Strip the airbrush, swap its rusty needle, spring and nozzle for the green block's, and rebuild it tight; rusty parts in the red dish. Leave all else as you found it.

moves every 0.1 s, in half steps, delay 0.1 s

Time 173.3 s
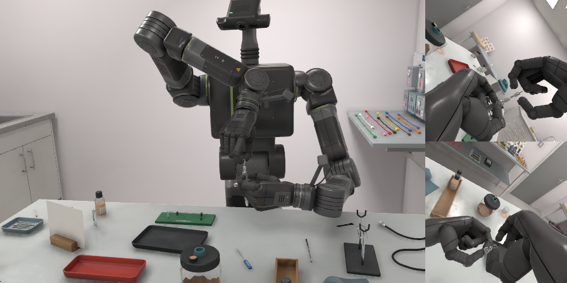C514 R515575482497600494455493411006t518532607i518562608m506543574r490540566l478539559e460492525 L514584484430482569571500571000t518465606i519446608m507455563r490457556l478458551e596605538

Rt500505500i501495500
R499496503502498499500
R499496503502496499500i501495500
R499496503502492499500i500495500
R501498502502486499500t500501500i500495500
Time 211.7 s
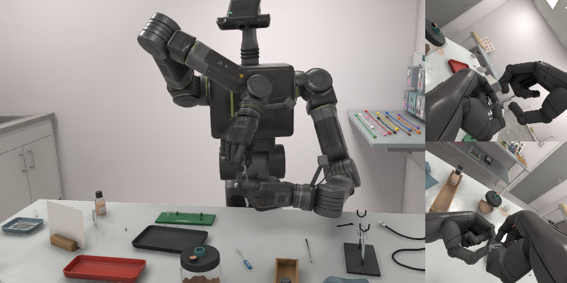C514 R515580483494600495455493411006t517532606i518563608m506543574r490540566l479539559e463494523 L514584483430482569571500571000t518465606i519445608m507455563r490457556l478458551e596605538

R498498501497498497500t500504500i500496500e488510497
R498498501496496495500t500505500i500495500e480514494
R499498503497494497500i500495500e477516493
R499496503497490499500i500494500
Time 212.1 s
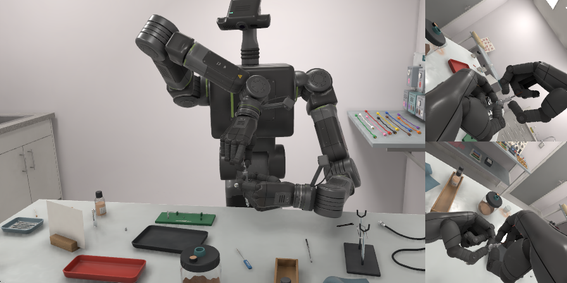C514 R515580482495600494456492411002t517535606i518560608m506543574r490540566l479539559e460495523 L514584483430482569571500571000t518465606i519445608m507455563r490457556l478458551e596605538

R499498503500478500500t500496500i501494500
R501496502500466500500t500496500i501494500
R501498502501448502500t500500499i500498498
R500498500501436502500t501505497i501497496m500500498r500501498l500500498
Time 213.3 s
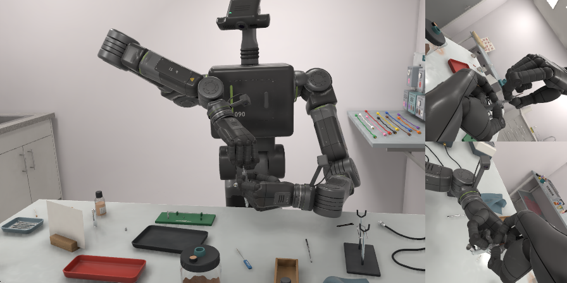C514 R515580482502600494563495423000t517536605i520554608m507543568r490540560l479540554e432502531 L514584484430482569571500571000t518465606i519446608m507455563r490457556l478458551e596605538

R503500501501442502500e468566488
R503500503501438502500m500501498l500501499e465596481
R502500504501434502500m500501498r499501499l500501499
R502500504501430502500
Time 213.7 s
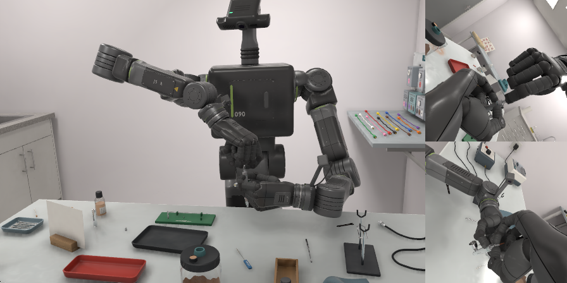C514 R516580482503600496590495456000t517536605i521554608m507544565r491541557l479541552e426514530 L514584484430482569570500571000t518465606i519446608m507455563r490457556l478458551e596605538

R502498505501428502500
R502500505501428502500m500501499r500501499
R502500505501426502500e540534467
R502500505501426502500
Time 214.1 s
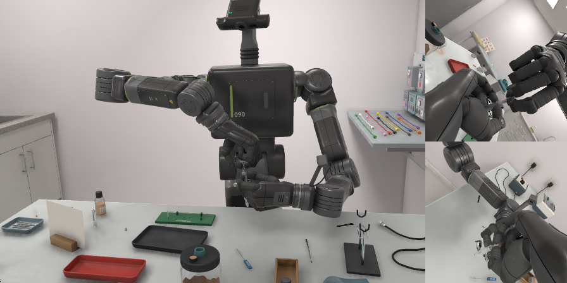C514 R516579482504600498600496504000t517536605i521554608m507545563r490542557l478541551e428527524 L514584484430482569571500571000t518465606i519445608m507455563r490457556l478458551e596605538

R502500504501428502500
R502500504501426502500
R502500504501426502500e572510466
R502500504501428502500
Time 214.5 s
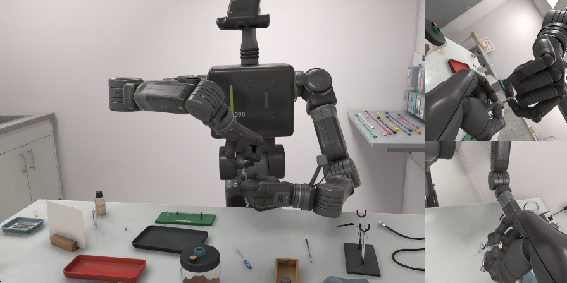C514 R516580482504600501584496554000t517536605i521554608m507545563r490542556l478541551e439532517 L514584484430482569571500571000t518465606i519445608m507455563r490457556l478458551e596605538

R501498506502428504500
R499500507502428504500e576492479
R498498505501428502500
R500498504501428502500t503506498i499492495r500501500e573492487
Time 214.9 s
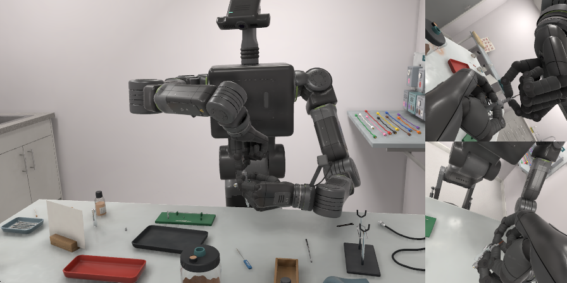C514 R516580483501600504546496589000t517536605i521554608m507545563r490542556l478541551e454532511 L514584484430482569571500571000t518465606i519445608m507455563r490457556l478458551e596605538

R500498504501432502500
R499500503499442503500e551488497
R497500503499458503500e535482500
R497498503500478500500
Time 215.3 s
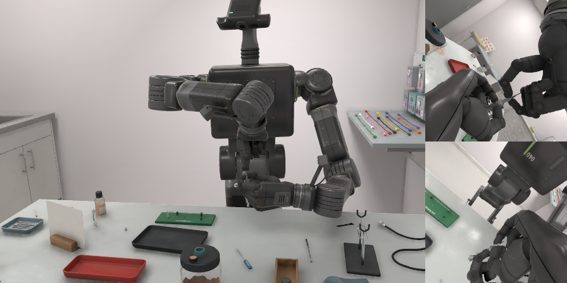C514 R516580483498600504501496600000t518536606i519553608m507545563r490543556l478541551e467531509 L514584484430482569571500571000t518465606i519445608m507455563r490457556l478458551e596605538

R497498503500492500500
hold
hold
R498500501503504501500i501494496e507492501
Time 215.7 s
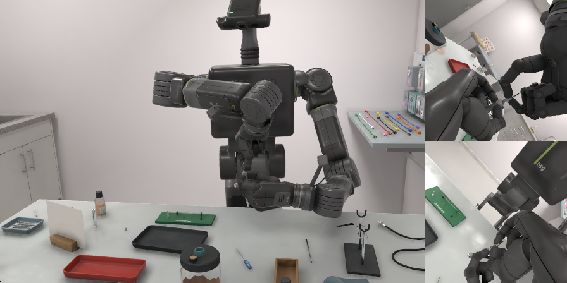C514 R516580483497600504490496599000t519536606i519553608m507545563r490543556l478541551e470529509 L514584484430482569571500571000t518465606i519445608m507455563r490457556l478458551e596605538

R498500501504508500500t501503499i501497498e509488500
R500500500503520501500t500499500i500501500
R499498503500536500500
R498500501500558500500t500498500i500502500
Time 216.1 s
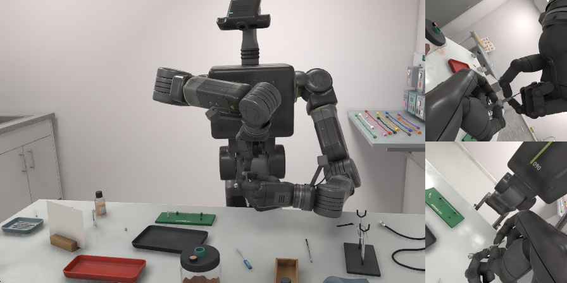C514 R516580483497600506496494600000t519536606i519554608m507545563r490543556l478541551e470527510 L514584484430482569571500571000t518465606i519445608m507455563r490457556l478458551e596605538

R498500501497578499500t500497501e428496510
R497498499497600499500t500495500i499504500
R498496501496614500500t500496501i499507500m500499505r500498503l500499501e383484532
R498496501497622499500t499499500m500498507r500497504l500498505
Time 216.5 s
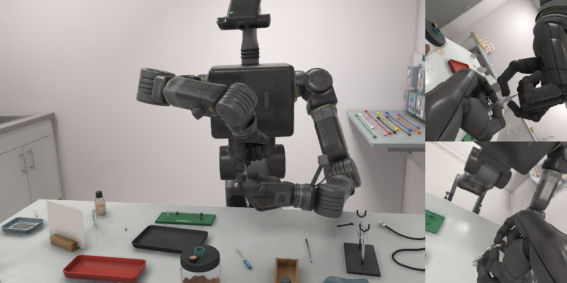C514 R516580483499600505546495589004t518532606i519557608m507545563r490543556l478541551e456527512 L514584483430482569571500571000t518465606i519445608m507455563r490457556l478458551e596605538

R498494501497622499500t499501500m500499508r500498507l500499504e388466554
R500496500497620499500m500500506
R500496500496616500500m500500505r500500504l501500502e432434559
R501496502495606498500
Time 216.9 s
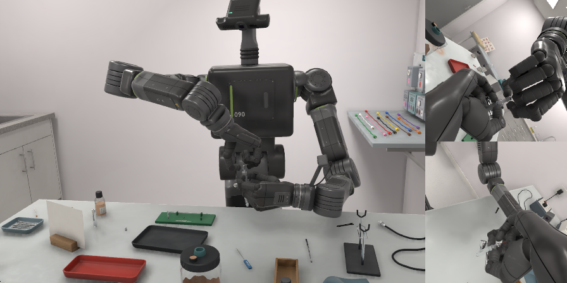C514 R516580482502600503597498523007t518531606i518563608m507544571r490540563l478540555e434521521 L514584484430482569571500571000t518465606i519445608m507455563r490457556l478458551e596605538

R503494501495592498500r500500502l500500502e503392547
R503496503497582499500l500500502
R501496502497560499500
R502496504497538499500r500500501
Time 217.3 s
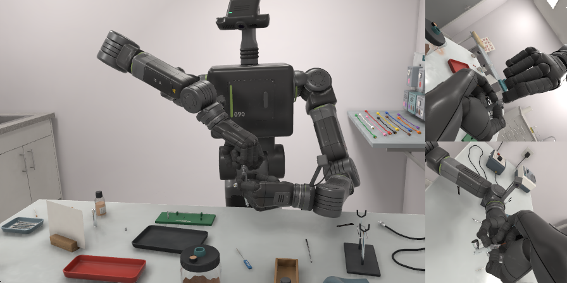C514 R516580482502600498590497456007t517531606i518563608m507543574r490540565l478540558e434499531 L514584484430482569571500571000t518465606i519445608m507455563r490457556l478458551e596605538

R501498502498528501500l500500501
R498498501500526500500e558448518
R499498503500526500500e538470512
R499498503500526500500e520484506
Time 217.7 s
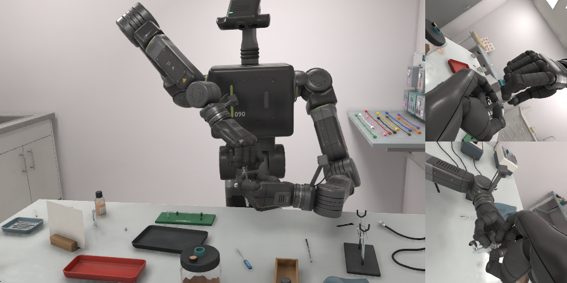C514 R515580482502600497577496436007t517531606i518563608m507543574r490540566l478540559e447484536 L514584484430482569571500571000t518465606i519445608m507455563r490457556l478458551e595605538

R499498503500526500500e512492503
R501498502500526500500
R503496503498526501500e483516492
R501498502498540501500
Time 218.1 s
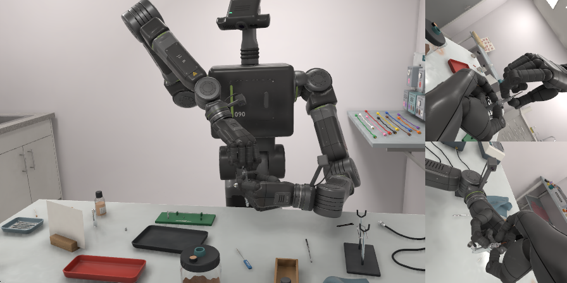C514 R515580482501600497564497423007t517531606i518563608m507543574r490540566l478540559e450482537 L514584484430482569571500571000t518465606i519445608m507455563r490457556l478458551e595605538

R498498501498566501500
R499498503497586499500e543500483
R502496504496600500500e567498474
R502496504496608502500l501499500e560530453
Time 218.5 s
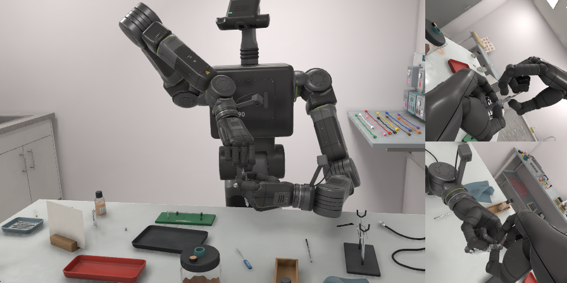C514 R515580482499600495527496404007t517531606i518563608m507543574r490540566l478540559e451485534 L514584483430482569571500571000t518465606i519445608m507455563r490457556l478458551e596605538

R502498505498598501500e541552445
R498502505500574500500e529554452
R497500503501544502500
R498498505501518502500e510514489
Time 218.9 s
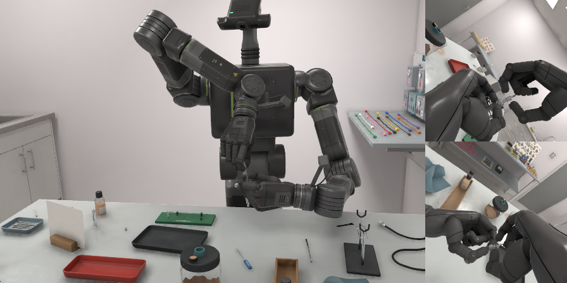C514 R515580482496600495462494408007t517531606i518563608m507543574r490540566l479539559e460493524 L514584483430482569571500571000t518465606i519445608m507455563r490457556l478458551e596605538

hold
R498498505
hold
Rt500504500i500495499
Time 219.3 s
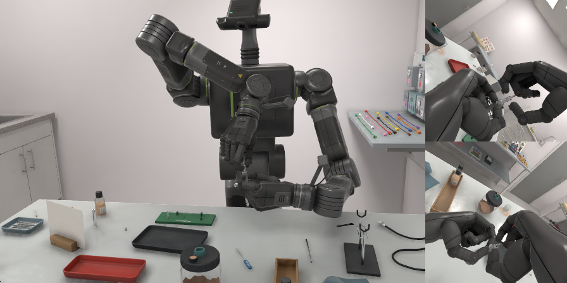C514 R515580483495600495455494411007t517531606i518563608m507543574r490540566l479539559e461495523 L514584484430482569571500571000t518465606i519445608m507455563r490457556l478458551e596605538

R498498501497498499500t500505500e489508496
R498498501495494498500i501495500e481514496
R499498503497492497500i501495500e478516495
R499498503499486498500t500497500i501495500
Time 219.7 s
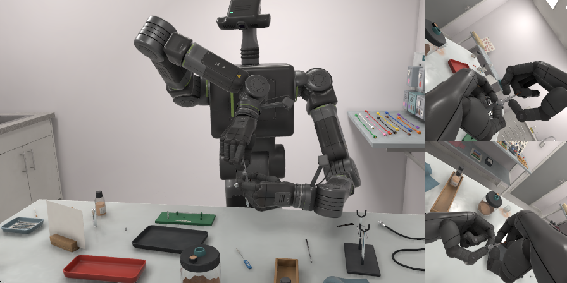C514 R514580482495600494456492410001t517535606i518558608m507543574r490540566l479539559e459496523 L514584483430482569571500571000t518465606i519445608m507455563r490457556l478458551e596605538

R499496503500476500500i500495500
R500498500501460502500t500500499i500499499
R501498502501444502500t500504498i500497497m500500498r500500498l500501499
R498498501500434500500t501507497i501495496m500500497r500500497l500500497
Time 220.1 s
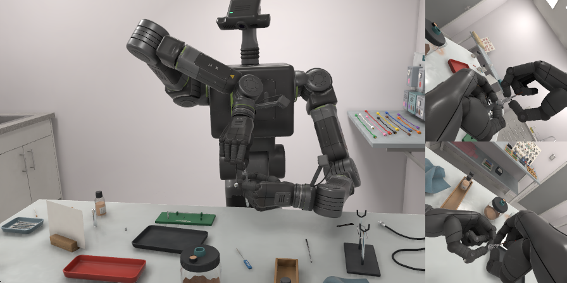C514 R515580482497600493472492404001t517533606i519554608m507543574r490540566l479539559e453498523 L514584484430482569571500571000t518465606i519445608m507455563r490457556l478458551e596605538

R498498501500428500500t501507497i501494496m500500497l501500497
R501498502500426500500t501507498i501493497m500500497r500500497l501500497e430516525
R503498501500428500500m500500497r500500497
R503498503502428499500m500500497r500500497l500500498
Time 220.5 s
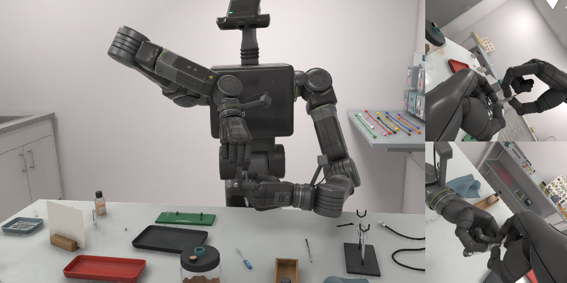C514 R514580482500600493521493403000t518536605i519554607m507544571r490540563l479539556e439501527 L514584484430482569571500571000t518465606i519445608m507455563r490457556l478458551e596605538

R502500504503428501500t500505498m500500497r500500497l500500498
R502500504501430502500t501505497m500500497r500500497l500500498e474504516
R503498503500436500500t501506497m500500497l500501498
R503498503500440500500m500500497r500501498l500501498e472544497
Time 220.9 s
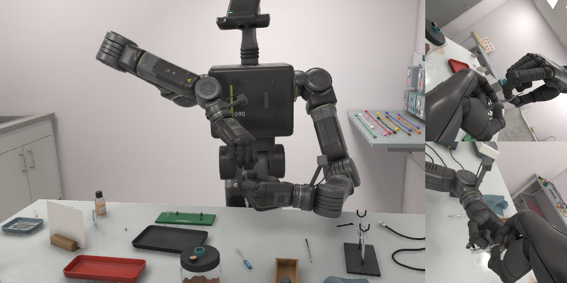C514 R515580482502600495566494425000t517537606i519554608m507544567r490540560l479539554e430503531 L514584484430482569571500571000t518465606i519445608m507455563r490457556l478458551e596605538

R503498503500438500500e462590484
R501500502501436502500t501505498m500501498r499501498l500501499
R501500502501432502500t501506497i502492495r499501499
R502500505501428502500l500501499
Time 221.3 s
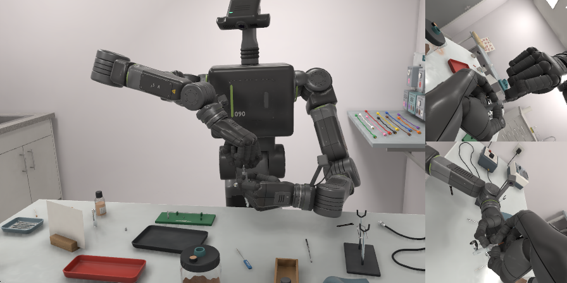C514 R515579482504600497591495460000t517537606i519554608m507544564r490541557l479540552e425516529 L514584484430482569570500571000t518465606i519445608m507455563r490457556l478458551e596605538

R504498505500426500500r500502499
R504498505500428500500
R502500505500428500500
R502500505501428502500e554520465
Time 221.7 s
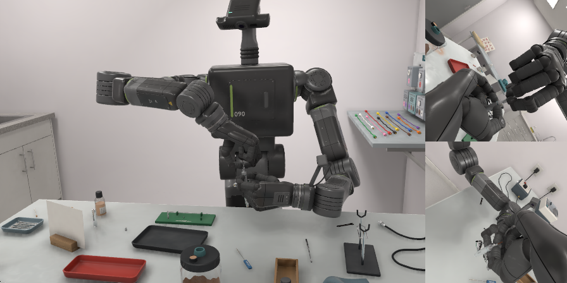C514 R516579482505600500599495510000t517537605i521554608m507545563r490543556l478541551e429529523 L513584484430482569571500571000t518465606i519445608m507455563r490457556l478458551e595605538

R502500504501428502500
R502498504501426502500
R500500504501426502500e573508467
R500500504499428503500
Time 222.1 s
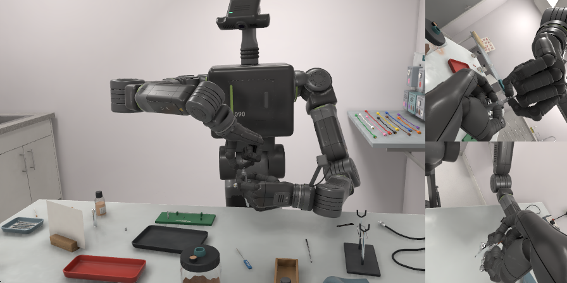C514 R516579482504600503581495558000t517537605i521554608m507545563r490543556l478541551e441533516 L514584484430482569571500571000t518465606i519445608m507455563r490457556l478458551e595605538

R498500505499428503500e575494476 Le499498498
R498500505501428502500
R498498505501428502500e574490485
R498498505501430502500
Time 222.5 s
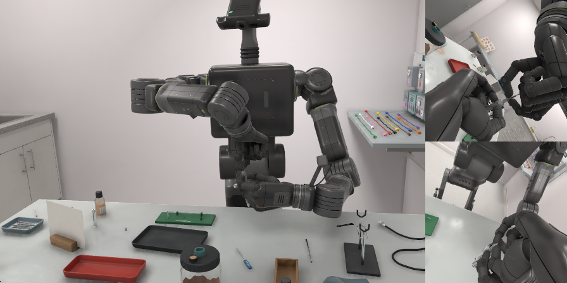C514 R516580483502600504542495591000t517537605i521554608m507545563r490543556l478541551e456533511 L514584484430482569571500571000t518465606i519445608m507455563r490457556l478458551e595605538

R498498505501436502500
R497498503501446502500t503505498e548482499
R497498503500466500500e532474499
R496498502498486501500
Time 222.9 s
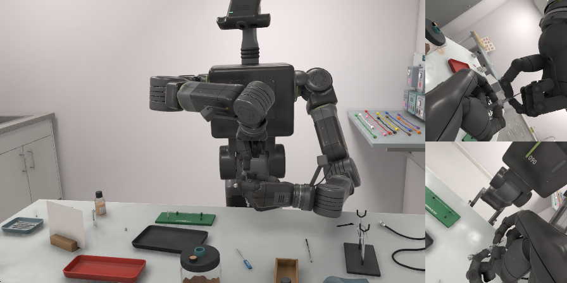C514 R516579483499600505497495600000t516536605i521554608m507545563r490543556l478541551e468531509 L514584484430482569571500571000t518465606i519445608m507455563r490457556l478458551e595605538

hold
R496500502500500500500
hold
hold
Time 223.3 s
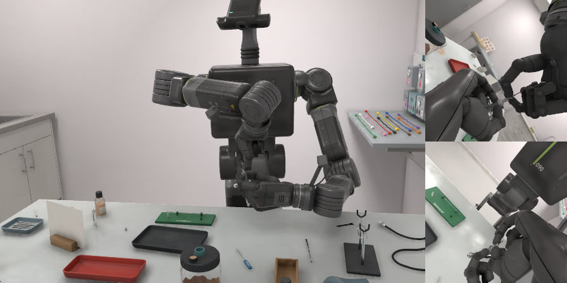C514 R516579483498600505490495599000t517536606i521553608m507545563r490543556l478541551e470528510 L514584484430482569571500571000t518465606i519445608m507455563r490457556l478458551e595605538

R498498501500504500500t502505498i500495496
R496500502502508499500t501501499i500498499e502492499
R496500502502520499500t500499500i500501500
R496500502502536499500t500498500i500501500
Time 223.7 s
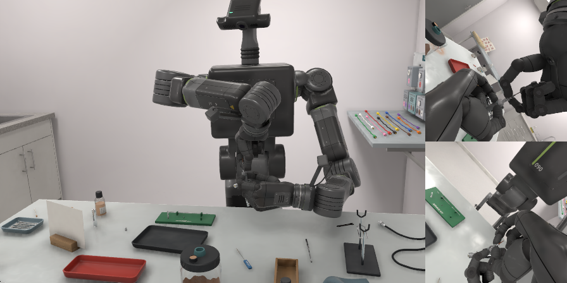C514 R516580483498600506492494599000t517536606i520554608m507545563r490543556l478541551e470528510 L514584484430482569571500571000t519465606i519445608m507455563r490457556l478458551e595605538

R498500501500558500500t500498500i500502500
R498498501498580501500t500497500i500503500e428498510
R499496498497600499500t500496501i500507500m500499502r500499502l500499501
R497496499497614499500t500498501i498507500m500499506l500499503e387486531
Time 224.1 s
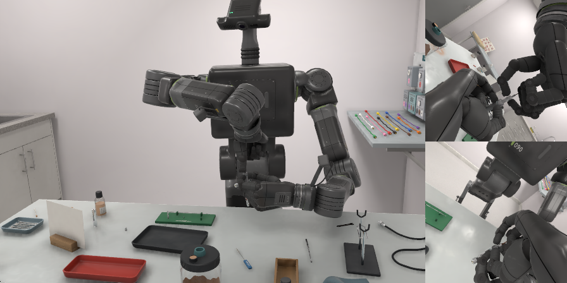C514 R516580483500600506530494595002t517533605i520556608m507545563r490543556l478541551e461528511 L514584483430482569571500571000t518465606i519445608m507455563r490457556l478458551e596605538

R498498501497622499500m500498507r500498506l501498506
R498496501497622499500m499499507r500499504e388468554
R501494502497620499500m499500505
R500494500497616499500i499500500r500500502l500500502e432436559
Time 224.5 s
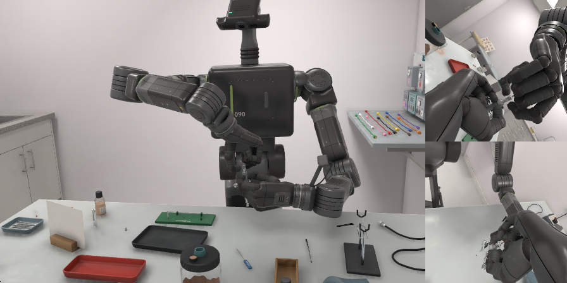C514 R515580482503600503590496543006t517531606i519563608m507543570r490541561l479539556e438524519 L514584484430482569571500571000t518465606i519445608m507455563r490457556l478458551e596605538

R501496502497604497500m500501502r500500502l500500502
R503496501497592497500r500500502e501394548
R503496503497580499500r500500502l500500502
R502496504499562498500r500500502
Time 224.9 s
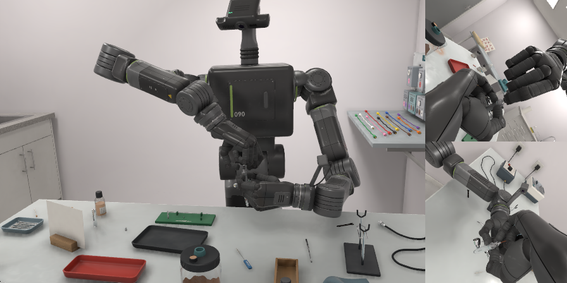C514 R515580482504600499595496470007t517531606i518563608m506543573r490541564l479539558e430508529 L514584484430482569571500571000t518465606i519445608m507455563r490457556l478458551e596605538

R502496504499540498500
R501498502500528500500r500499501
R500496500499524503500e555450515
R499498503501524502500e537468510
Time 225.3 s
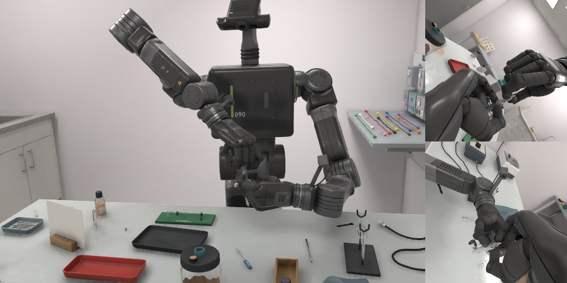C514 R515580482504600497579495439007t517531606i518563608m506543574r490541565l478539559e443488535 L514584484430482569571500571000t518465606i519445608m507455563r490457556l478458551e596605538

R499498503500524500500e523480507
R499498503500526500500e515488504
R501498502500526500500
R501498502499524498500e482516493
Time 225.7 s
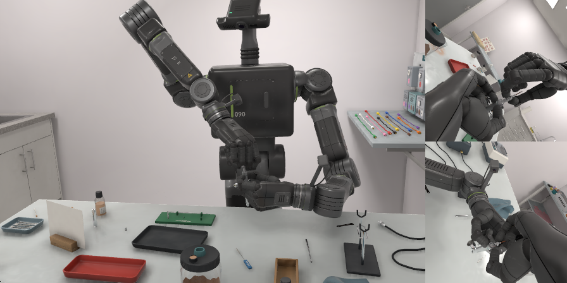C514 R514580482502600497568496427007t517531606i518563608m506543574r490540566l478539559e448483537 L514584484430482569571500571000t518465606i519445608m507455563r490457556l478458551e595605538

R499498503500532500500
R499498503498558501500
R499498503498582501500
R502498504498598501500e566494477
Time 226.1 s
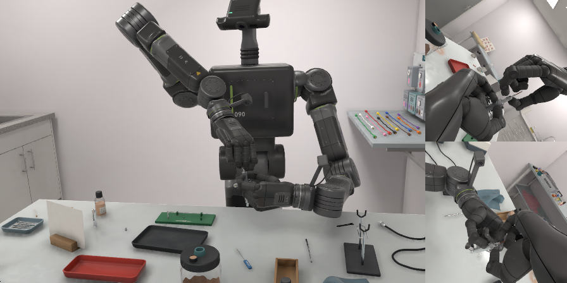C514 R514580482501600496546496411007t517531606i518563608m506543574r490540566l478539559e446486535 L514584484430482569571500571000t518465606i519445608m507455563r490457556l478458551e595605538

R502498504498608501500e585498471
R503496503496602502500e566526457
R502500505499580503500e539544454
R498500505501552502500e522538466
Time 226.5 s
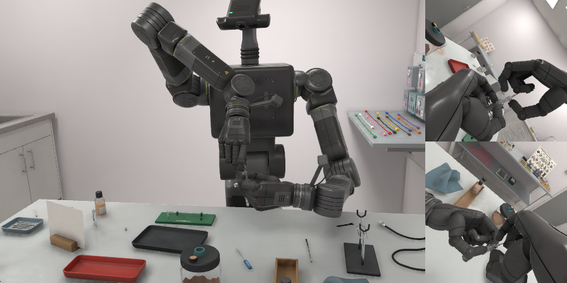C514 R514579482498600494477494403007t517531606i518563608m506543574r490540566l478539559e459488529 L514584484430482569571500571000t518465606i519445608m507455563r490457556l478458551e595605538

R495500504501526502500
hold
R500498504500500500500
hold
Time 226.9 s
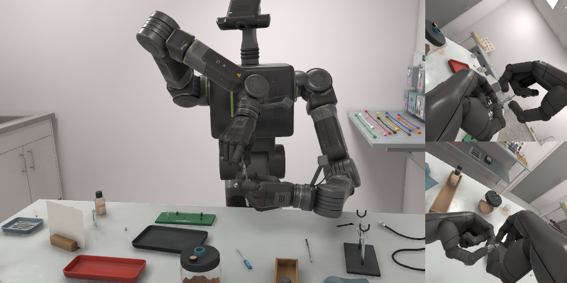C514 R514580482496600495454494411007t517531606i518563608m506543574r490540566l478539559e462493524 L514584483430482569571500571000t518465606i519445608m507455563r490457556l478458551e596605538

Rt500503500i500497500
R501496502499496498500t501505500i501495500e490506498
R501496502497494497500i501495500e482512495
R501496502497492499500t500503500i500495500e480516494
